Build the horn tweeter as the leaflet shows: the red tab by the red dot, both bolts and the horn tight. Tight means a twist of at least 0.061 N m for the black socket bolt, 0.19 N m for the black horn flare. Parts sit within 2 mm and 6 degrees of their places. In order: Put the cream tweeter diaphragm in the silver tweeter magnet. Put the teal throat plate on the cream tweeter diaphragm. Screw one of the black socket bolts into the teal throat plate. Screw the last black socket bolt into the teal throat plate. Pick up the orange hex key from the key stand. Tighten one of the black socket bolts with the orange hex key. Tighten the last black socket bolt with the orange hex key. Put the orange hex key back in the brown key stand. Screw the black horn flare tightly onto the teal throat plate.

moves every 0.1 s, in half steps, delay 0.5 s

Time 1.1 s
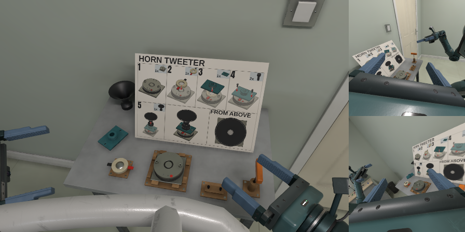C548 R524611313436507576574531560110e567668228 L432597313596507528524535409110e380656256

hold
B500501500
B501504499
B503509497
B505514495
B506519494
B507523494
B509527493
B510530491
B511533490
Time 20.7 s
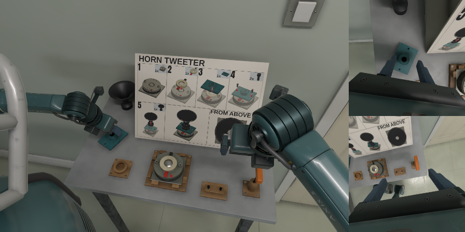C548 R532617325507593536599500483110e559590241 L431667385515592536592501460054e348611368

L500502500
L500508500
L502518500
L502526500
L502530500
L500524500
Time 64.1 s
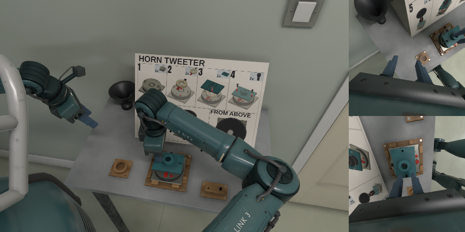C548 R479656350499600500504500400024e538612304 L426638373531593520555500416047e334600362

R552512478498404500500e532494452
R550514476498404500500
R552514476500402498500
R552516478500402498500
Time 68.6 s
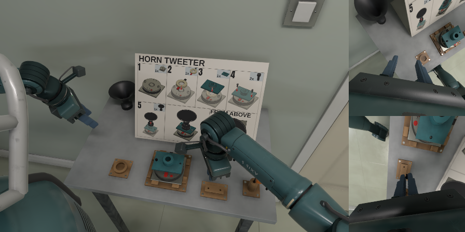C548 R512661337501600499461501592007e555605277 L426638373531593520555500416047e334599362

R458488523500400500500
R460490523498402500500
R466498519500416500500
R475506516500434500500
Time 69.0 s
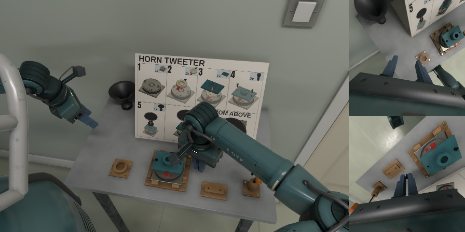C548 R504658342501600499410501543007e551603286 L426638373531593520555500416047e334599362

R485512509500460500500
R492514503500482500500
R498510502
hold
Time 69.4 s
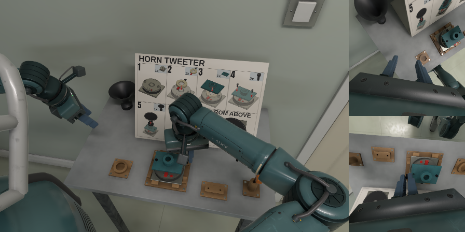C548 R495656347500600499404500473007e547603294 L426638373531593520555500416047e334599362

R500500500500500500500
hold
R500502500500498500500
R500504502500494500500
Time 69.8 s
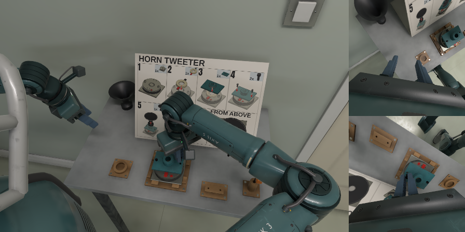C548 R492659349500600500413500450007e546604296 L426638373531593520555500416047e334599362

R498508502500488500500
R496510502500484502500
R498510502498484502500
R500510502
R500512500500496500500
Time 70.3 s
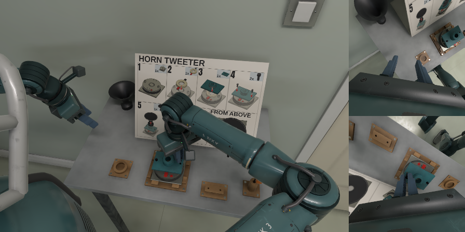C548 R492659349500600500414500449007e545604296 L426638373531593520555500416047e334599362

R500512498
R500512498
R500512500
R500512500
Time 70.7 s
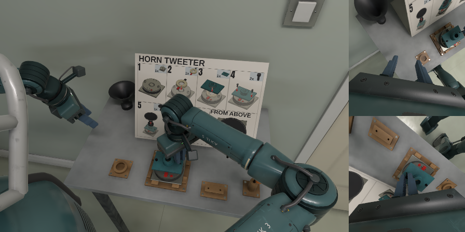C548 R492661349500600499420499440007e545605296 L426638373531593520555500416047e334599362

R500512500
R500512500
R500508500
hold
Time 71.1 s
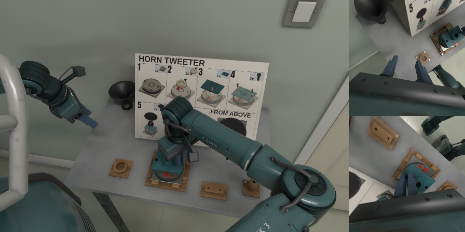C548 R492663349500600499420499440007e545606296 L426638373531593520555500416047e334599362

hold
R500504500500550500500
R500502500500600500500
R500502500500624500500
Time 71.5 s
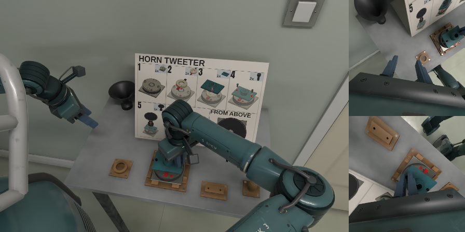C548 R492665349500600499420499440007e545607296 L426638373531593520555500416047e334599362

R500502500500624500500
R500502500500624500500e500502500
R500502500500626500500
R500502500500626500500
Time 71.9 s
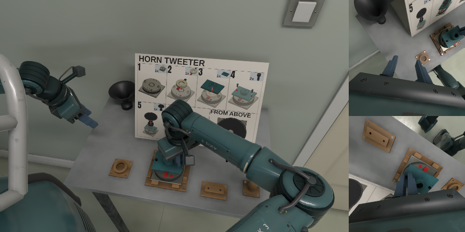C548 R492665349500600499405500470007e545608296 L426638373531593520555500416047e334599362

R498502500500626500500
R498502500500626500500
R498502500500626500500
R498502500500626500500
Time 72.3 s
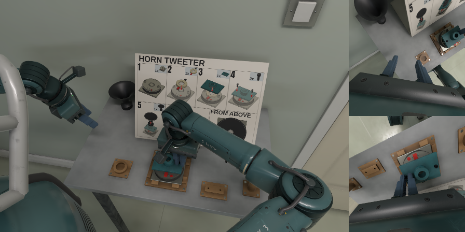C548 R492665349500600499416500555007e545609296 L426638373531593520555500416047e334600362

R498502502500626500500
R498502502500626500500
R500502502502624500500
R500502502502626500500
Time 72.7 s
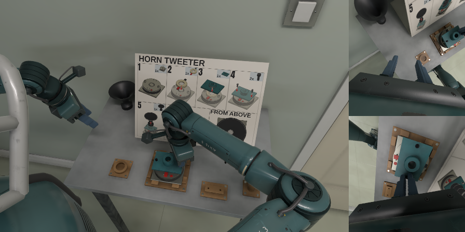C548 R492665349500600499491501600007e545611296 L426638373531593520555500416047e334600362

R500502502502626500500
R500502502500626500500
R500502502500626500500
R500500502500626500500
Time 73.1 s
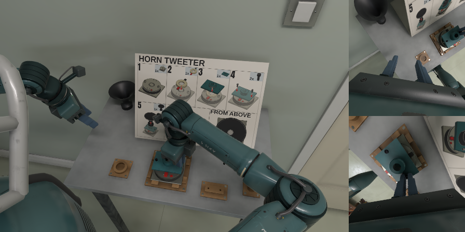C548 R492665349500600499572501569007e544614295 L426638373531593520555500416047e334600362

R500500502500624498500
R500500502500626498500
R500500502502624500500
R500500502502624500500e496512498
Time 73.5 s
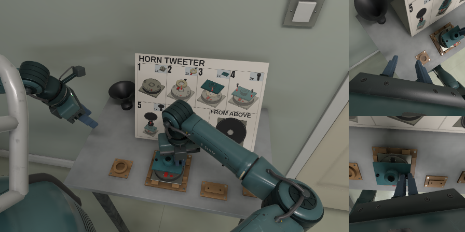C548 R492665349499600499599500486007e543617295 L426638373531593520555500416047e334600362

R500500502500624500500
R500500502500626500500
R500500502500616500514
R500500502500574500505
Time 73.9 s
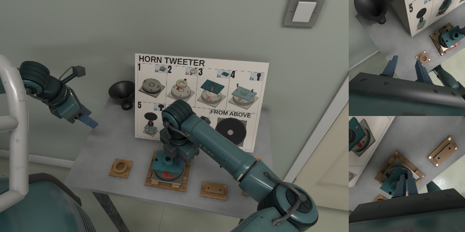C548 R492665349500600499551499414007e542621294 L426638373531593520555500416047e334600362

R500500502500528500500
hold
hold
hold
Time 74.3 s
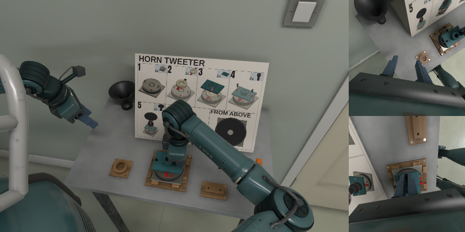C548 R492666349500600499466499406008e541624294 L426638373531593520555500416047e334599362

R500500498500492500500
R500500498500450500500
R500500500500406500500
R500500500500382500500
R500500500500376500500
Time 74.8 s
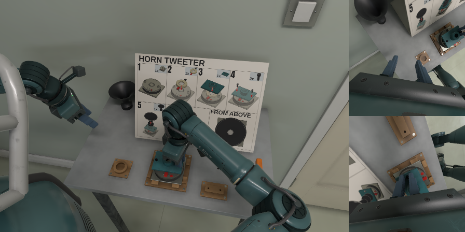C548 R492666349499600499455499411012e541624294 L426638373531593520555500416047e334599362

R500500500500374500500
R500500500500376500500
R500500500500376502500
R500500500500374502500
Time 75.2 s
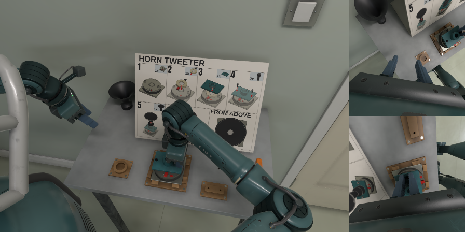C548 R492666349500600499498499400012e542622294 L426638373531593520555500416047e334599362

R500500500500374500500
R500500500500376500500
R500500500500376500500
R500500500500376502500
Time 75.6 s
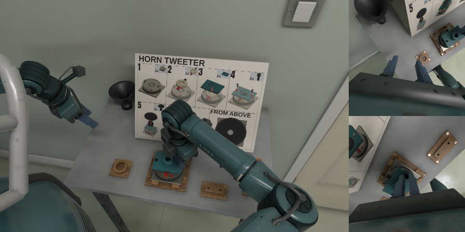C548 R492666349500600499577499436012e543618295 L426638373531593520555500416047e334599362

R500500500500376502500
R500500500500376500500
R500500500500376500500
R500498500500374500500
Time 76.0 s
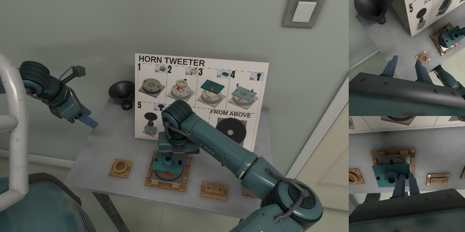C548 R492666349500600499598500521012e544615295 L426638373531593520555500416047e334599362

R500500500500374502500
R500500500500376502500
R500500500500376500500
R500500500500376500500
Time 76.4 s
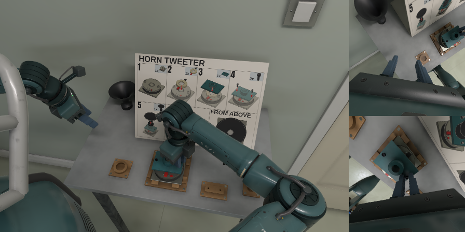C548 R492666349500600499546501589012e544613295 L426638373531593520555500416047e334599362

R500500500500374500500
R500500500500374500500
R500500500500376500500
R500500500500376500500
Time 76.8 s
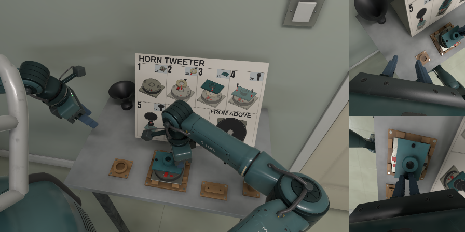C548 R492665349499600499459501591012e545610296 L426638373531593520555500416047e334599362

R500500500500378500500
R500500500500386500488
R500500500500424500500
hold
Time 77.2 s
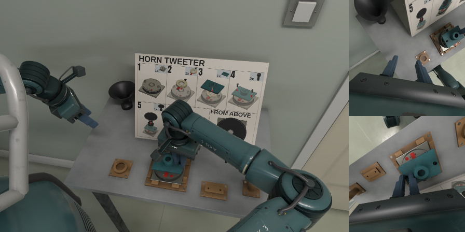C548 R492666349500600499403500524012e545609296 L426638373531593520555500416047e334599362

hold
R500500500500500500500
hold
hold
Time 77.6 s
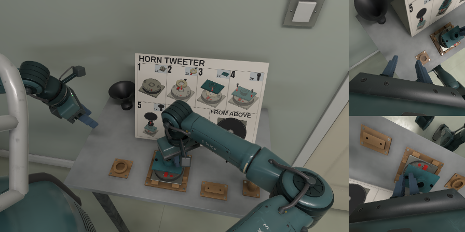C548 R492666349500600500417500444008e545607296 L426638373531593520555500416047e334599362

R500500500498550500500
R500500500500600500500e500500500
R500500500500624500500
R500500500500624500500
R500500500500624500500
R500500500500622500500
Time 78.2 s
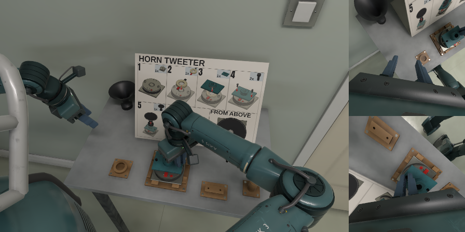C548 R492666349500600500419500442007e545607296 L426638373531593520555500416047e334599362

R500500500500624500500
R498500500500624500500
R498500500500624500500
R498500500500626500500
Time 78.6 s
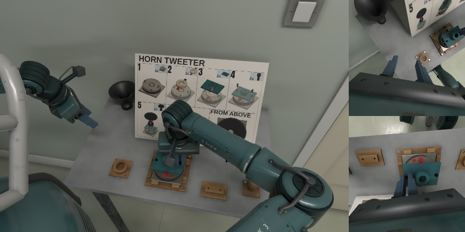C548 R492666349500600499403500525007e545608296 L426638373531593520555500416047e334599362

R498500500500626500500
R498500502500624500500
R498500502500624500500
R498500502502624500500
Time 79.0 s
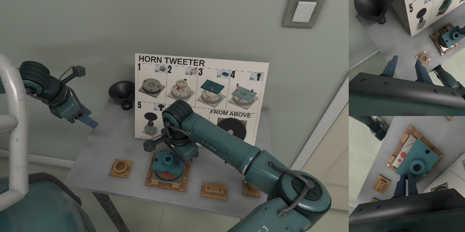C548 R492666349500600499459501591007e545611296 L426638373531593520555500416047e334599362

R500500502502624498500
R500500502500626500500e498506500
R500500502500624500500
R500500502502626500500
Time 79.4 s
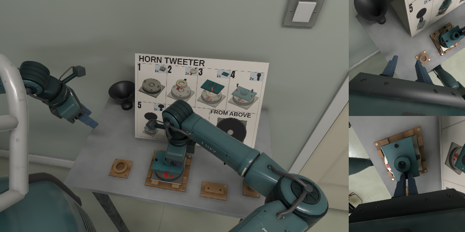C548 R492666349500600499546502589007e544614295 L426638373531593520555500416047e334599362

R500500502502626498500
R500500502500626498500
R500500502500626500500
R500500502500626500500
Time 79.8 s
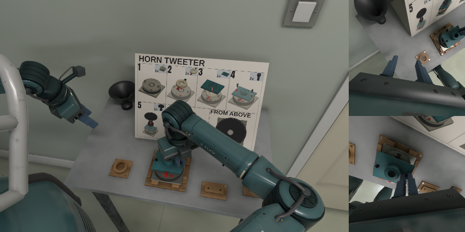C548 R492666349499600499598501520007e544616295 L426638373531593520555500416047e334599362

R500500502500626500500
R500500502500622500500
R500498502500622498500
R502498502500618498514
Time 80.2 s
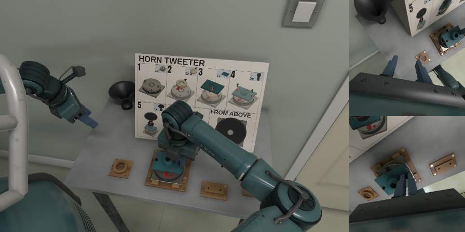C548 R492666349500600499577499436007e543619295 L426638373531593520555500416047e334599362

R502498502502574500505
R500498500502530500500
R500502498
hold
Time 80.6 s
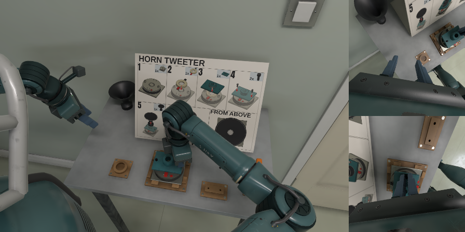C548 R492666349499600499498499400007e541623294 L426638373531593520555500416047e334599362

hold
R500500500498490500500
R500500500498450500500
R500500500500404500500
